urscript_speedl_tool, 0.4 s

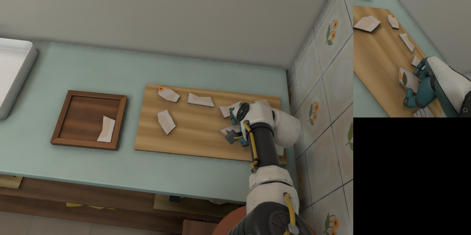R 209 752 416, 0 100 0, -27 0 96, 24, tips 17 20 107, 16 73 108, 6 45 64, -10 43 56, -22 42 51. Base. Camera 779, 4 85 52, 100 -4 0

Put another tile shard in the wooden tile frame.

speedl(in_tool([0.072, 0.129, -0.047, 0.00, 0.00, 0.09]), a=5)
rq_move(232)
set_thumb([0.000, 0.000, 0.000])
set_index([0.000, 0.000, 0.000])
set_middle([0.000, 0.000, 0.000])
set_ring([0.000, 0.000, 0.000])
set_little([0.000, 0.000, 0.000])
set_base([0.000, 0.000, 0.000])
